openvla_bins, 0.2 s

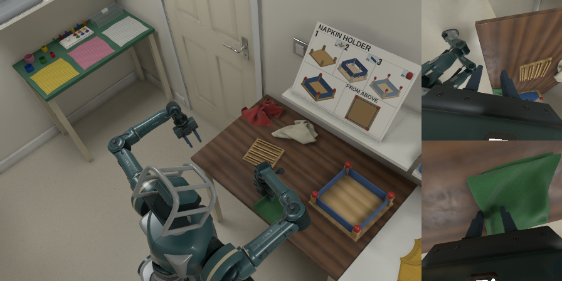R 263 259 1780, 20 65 73, 65 47 -59, 36. L -77 9 1884, 45 73 51, 85 -52 0, 40. Base. Camera 2369, -14 -61 -78

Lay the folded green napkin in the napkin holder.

128 127 129 127 125 128 106 128 128 128 128 128 128 92 128 128 128
